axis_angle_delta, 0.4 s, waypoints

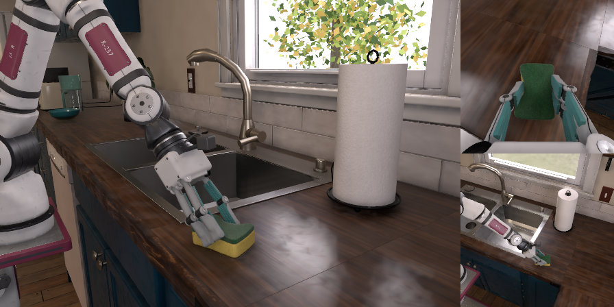R 600 -488 958, 25 -58 -77, -92 -40 1, 50. Camera 306 -982 1228, 52 82 -24, 84 -54 -2

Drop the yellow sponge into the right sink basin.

position: -3.2 -1.5 0.0; rotation: 0.78 0.44 -0.44 0.3; gripper: 4.8
